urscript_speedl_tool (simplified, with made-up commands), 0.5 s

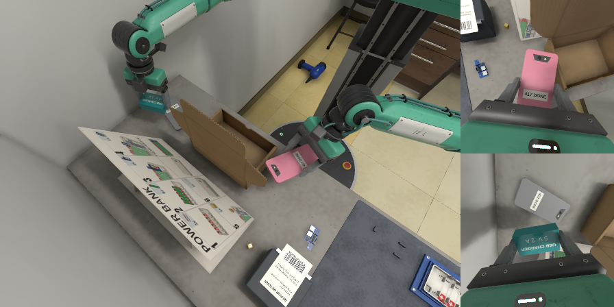R -262 584 472, -4 99 -13, 96 0 -29, 84. L 167 577 254, -47 85 -23, -42 1 91, 72. Base. Camera 697, -2 90 43, 100 3 0

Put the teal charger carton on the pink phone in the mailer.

right: speedl(in_tool([0.077, 0.168, -0.071, 0.09, 0.05, 0.70]), a=5)
right: rq_move(68)
left: speedl(in_tool([0.095, 0.149, 0.053, -0.60, -0.03, 1.00]), a=5)
left: rq_move(98)
set_base([0.000, 0.000, 0.000])
